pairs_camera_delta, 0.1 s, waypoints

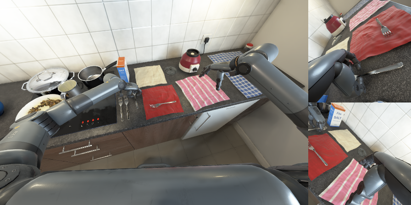R 304 -117 571, 0 58 82, -46 -73 51, 96, tips 17 -13 122, 29 106 123, 6 107 125, -18 107 121. L -142 -49 776, 0 56 83, -85 44 -30, 7, tips 17 -30 108, 25 -63 109, 6 -44 75, -13 -40 66. Base. Head -2 55. Camera 1520, 0 -57 -82

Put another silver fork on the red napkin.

R: position x=+0 y=+0 z=+0 thumb thumb_x=+0 thumb_y=+0 thumb_z=+0 index index_x=+0 index_y=+0 index_z=+0 middle middle_x=+0 middle_y=+0 middle_z=+0 ring ring_x=+0 ring_y=+0 ring_z=+0 | L: position x=+0 y=+6 z=+8 rotation rx=+0.1 ry=+0.0 rz=+0.0 grip=-1 thumb thumb_x=+0 thumb_y=+0 thumb_z=+0 index index_x=+0 index_y=+0 index_z=+0 middle middle_x=+0 middle_y=+0 middle_z=+0 ring ring_x=+0 ring_y=+0 ring_z=+0 | base forward=+0 left=+0 turn_left=+0.0 | head pan=+0.6 tilt=-0.1
